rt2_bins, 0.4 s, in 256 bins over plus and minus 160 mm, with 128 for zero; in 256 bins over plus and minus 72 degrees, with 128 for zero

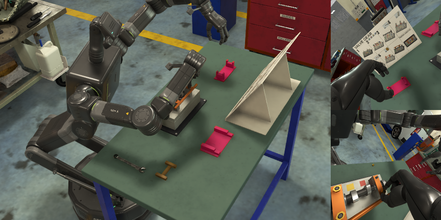R 485 20 991, 0 0 -100, -33 94 0, 3, tips 15 34 124, 16 59 125, 6 44 73, -10 40 65, -21 39 58. L 568 284 1062, 0 0 -100, -93 37 0, 46, tips 14 -16 125, 24 -76 125, 6 -77 125, -10 -40 66, -21 -39 59. Camera 797 -1372 2119, -22 71 -67, 97 23 -7

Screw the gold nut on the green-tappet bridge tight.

0 128 127 128 128 127 68 255 129 129 128 128 128 128 128 128 126 128 128 126 127 128 127 128 128 128 128 128 128 132 128 128 128 128 128 128 128 128 128 128 128 128 128 128 128
